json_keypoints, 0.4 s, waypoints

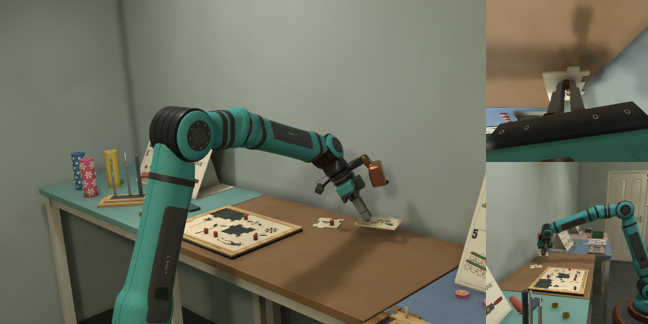R 843 186 844, 38 -33 -86, 64 77 0, 11. Camera -192 -1254 1466, 40 88 -24, 90 -43 -7
{"arm": {"points": [797.2, 225.5, 947.8, 833.0, 174.4, 844.2, 853.2, 198.4, 844.0]}}

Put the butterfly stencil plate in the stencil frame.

{"arm": {"points": [741.1, 264.6, 949.0, 798.8, 243.2, 845.5, 802.5, 262.8, 845.4]}}
